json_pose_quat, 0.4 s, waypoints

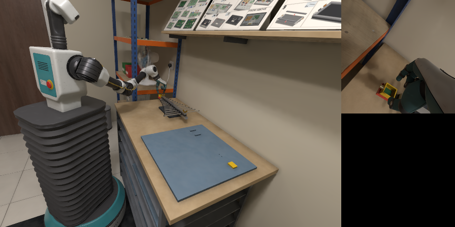R 704 -199 110, 1 0 -100, 83 -56 0, 25, tips 15 19 124, 15 75 126, 6 43 73, -9 40 64, -21 38 59. Base. Camera -499 -873 542, 82 38 -42, 46 -89 9
{"arm": {"position": [0.704, -0.199, 0.110], "rotation": [0.001, 0.883, 0.469, 0.003], "gripper": 0.025, "thumb": [0.015, 0.019, 0.124], "index": [0.015, 0.075, 0.126], "middle": [0.006, 0.043, 0.073], "ring": [-0.009, 0.040, 0.064], "little": [-0.021, 0.038, 0.059]}, "base": [0.000, 0.000, 0.000]}

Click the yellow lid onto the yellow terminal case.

{"arm": {"position": [0.704, -0.198, 0.126], "rotation": [0.000, 0.883, 0.469, 0.002], "thumb": [0.015, 0.018, 0.124], "index": [0.015, 0.075, 0.125], "middle": [0.006, 0.043, 0.074], "ring": [-0.009, 0.040, 0.065], "little": [-0.021, 0.039, 0.060]}}
